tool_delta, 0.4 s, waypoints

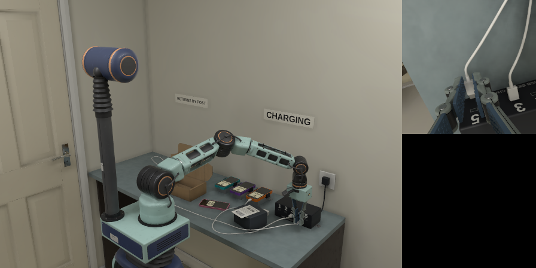R 439 876 1508, 6 100 7, -70 -1 71, 15. Base. Camera 938, 0 29 96, 100 1 0

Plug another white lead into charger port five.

R494500505500499496485 B500500500
